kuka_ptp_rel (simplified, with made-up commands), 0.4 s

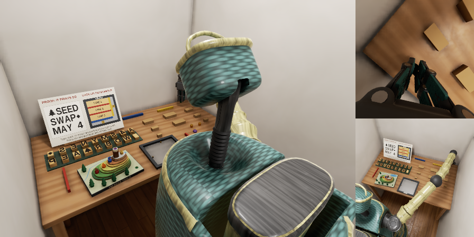R joints 111 31 24 37 -35 -78 -41, 965 -596 75, 0 0 -100, -49 87 0, 12. Torso joints 516. Base. Camera -219 348 740, 69 -54 -49, -59 -80 5

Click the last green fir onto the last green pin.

PTP_REL {A1 7.49, A2 1.69, A3 -2.15, A4 14.67, A5 -2.28, A6 5.37, A7 2.61}
GRIP(0.0)
